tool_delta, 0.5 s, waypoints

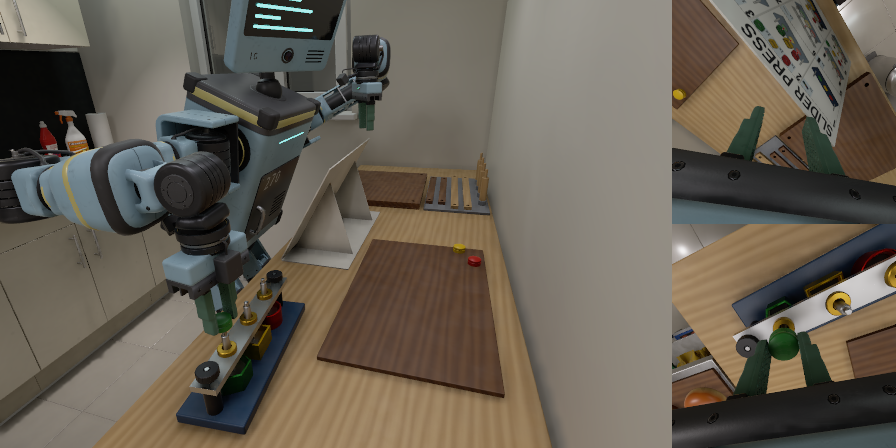R -181 335 440, 1 100 0, 43 0 90, 31. L 87 156 1120, 0 100 0, -34 0 94, 43. Base. Camera 478, -1 39 92, 100 3 0

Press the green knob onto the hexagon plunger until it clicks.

R499500519501500500490 L500500500500500500500 B500500500
